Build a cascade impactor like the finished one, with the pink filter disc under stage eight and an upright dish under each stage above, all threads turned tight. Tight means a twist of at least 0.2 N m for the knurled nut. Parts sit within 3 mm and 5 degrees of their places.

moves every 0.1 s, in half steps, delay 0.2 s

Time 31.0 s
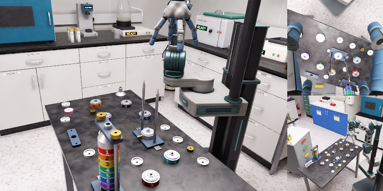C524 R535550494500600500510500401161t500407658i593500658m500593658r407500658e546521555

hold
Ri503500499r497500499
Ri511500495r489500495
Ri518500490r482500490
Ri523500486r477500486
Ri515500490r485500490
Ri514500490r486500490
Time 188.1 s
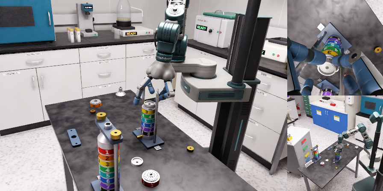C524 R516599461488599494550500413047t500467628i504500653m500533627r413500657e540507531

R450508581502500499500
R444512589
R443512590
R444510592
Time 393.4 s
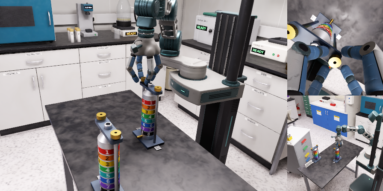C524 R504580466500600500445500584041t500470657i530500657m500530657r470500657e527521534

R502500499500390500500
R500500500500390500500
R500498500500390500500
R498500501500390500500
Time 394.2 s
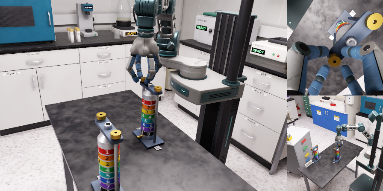C524 R504580466500600500420500440041t500470658i530500657m500530657r470500657e525515535

R500500500502390499500e498502501
R500498500500390500500
R500500500500390500500
R500500500500390500500
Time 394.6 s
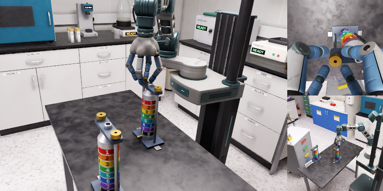C524 R504580466500600500490500401041t500470658i530500657m500530657r470500657e525515535

R500500500500390500500
R500500500500390500500
R500500500501390502500
R502500499500390500500e502502499
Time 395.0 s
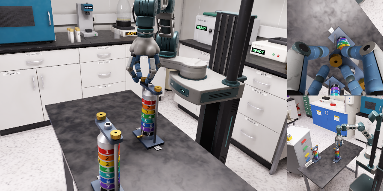C524 R504580466501600500566500424041t500470658i530500657m500530657r470500657e524513535

R502498499500390500500
R501498502500390500500
R500500500500390500500
R500500500498390501500
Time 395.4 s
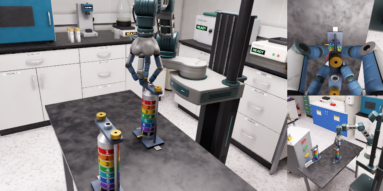C524 R504580466500600501600500496041t500470658i530500657m500530657r470500657e525513535

R500500500498396501500e504500502
R500500500500434500500
hold
hold
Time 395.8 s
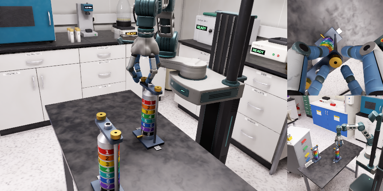C524 R504580466500600500580500561041t500470658i530500657m500530657r470500657e525513535

R501500502500500500500
hold
R500500500t500506500i494500500m500495500r505500500
R499500498500504500500t500503499i497500499m500497499r503500499
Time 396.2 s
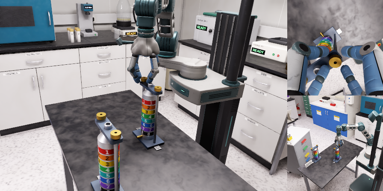C524 R504580466500600500578500562041t500470658i530500657m500530657r470500657e525513535

R500500500500506500500t500510496i484500494m500485494r515500494
R500500500500506500500t500505500i495500500m500496500r504500500
R500500500500508500500t500502501i498500501
R500498500500516500500t500500502i506500502m500506502r493500503
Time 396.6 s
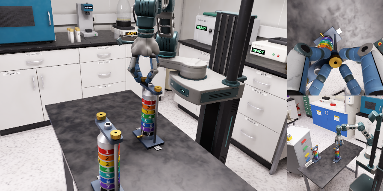C524 R504580466500600500580500559024t500478655i521500655m500522655r479500655e525513535

R500500500500528500500t500502499i496500499m500497499r503500499
R500500500500562500500t500512494i481500491m500481491r518500491
R500500500500594500500t500502501i497500501m500497501r503500501
R500500500500608500500t500498501i501500500m500501501r498500501e501508502
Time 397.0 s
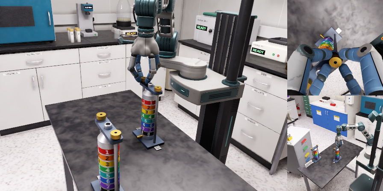C524 R504580466500600500593500537022t500480656i520500656m500521656r479500655e525513535

R500500500500612500500t500508496i486500493m500487493r512500494
R500502500500612500500t500518489i472500482m500472483r527500484
R499500498500612500500t500521487i467500478m500467478r532500479
R499498498500612500500e500506500
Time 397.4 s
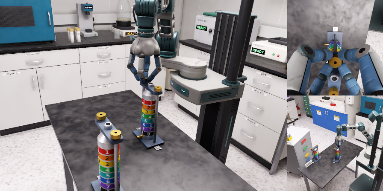C524 R504580466500600500591500458020t500482655i519500656m500521656r480500655e525513535

R499498498500612500500
R499498498500614500500i468500478
R497498497500614500500e500506500
R497498497500612500500
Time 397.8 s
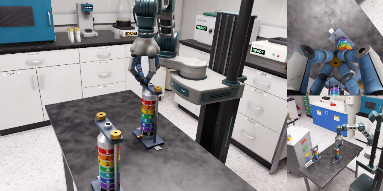C524 R505580466500600500529500404019t500482655i519500656m500520655r481500655e525514535

R497496497500612500500
R497498497500612500500e499504498
R496498498498612501500
R497496500498612501500
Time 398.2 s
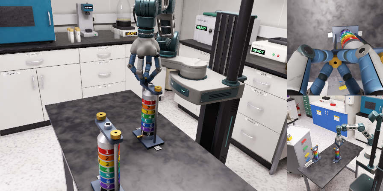C524 R505580466500600501449501414019t500482655i519500655m500520655r481500655e525515535

R496498498500614500500e499506498
R496498498500614500500
R497496500500612500500
R497496500500612500500e500504503
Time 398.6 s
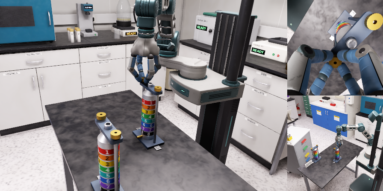C524 R505580466500600501402500480019t500482655i519500655m500520655r481500655e525516535

R497498500498612501500
R497496500498614501500
R497496500500614500500e500510500
R497498500500612500500
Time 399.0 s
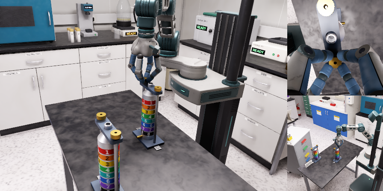C524 R505580466500600500419500559019t500482655i519500655m500520655r481500655e526516535

R498498501500612500500
R498496501500612500500
R497496500500608500500e506518498
R497496500500586500500e515548490
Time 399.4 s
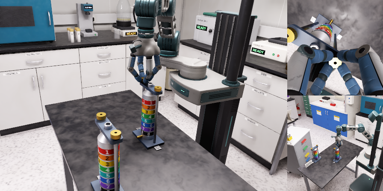C524 R505580466500600500489500599019t500482655i519500655m500520655r481500655e525517535

R498496501498562501500
R498498501500550500500
R498498501500548500500
R498496501500540500500
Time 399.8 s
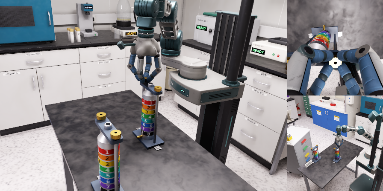C524 R504580466500600500541500591019t500482655i519500655m500520655r481500655e529525533

R500496500498522501500
hold
hold
R500496500501498502500t500516491i472500482m500473483r527500483
